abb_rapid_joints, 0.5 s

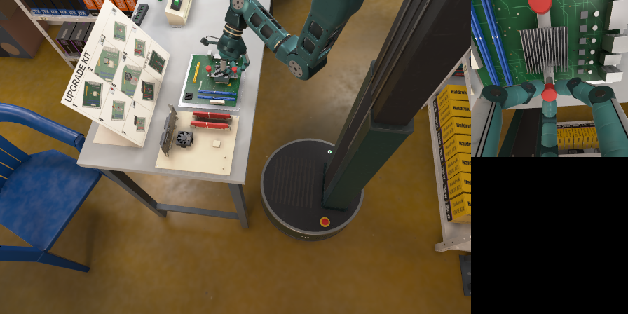R joints 38 5 102 42 -106 97, 372 -140 64, -1 0 -100, -54 -84 0, 15, tips 0 -17 151, 14 8 151, -13 7 151. Torso joints 823. Base. Camera 158 593 968, 15 -39 -91, -98 -18 -9
MoveAbsJ [38.0,4.6,102.2,41.7,-106.3,97.1], vmax, fine, tool0;
g_MoveTo 15.0;
Set_thumb [0.0,-16.5,151.1];
Set_index [14.1,8.1,151.3];
Set_middle [-12.6,7.3,151.4];
Set_torso [822.9];
Set_base [0.0,0.0,0.0];

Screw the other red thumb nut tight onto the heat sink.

MoveAbsJ [31.3,-5.6,113.8,18.5,-73.1,151.3], vmax, fine, tool0;
g_MoveTo 0.0;
Set_thumb [0.0,-13.3,150.0];
Set_index [10.3,5.7,149.5];
Set_middle [-8.1,4.8,149.6];
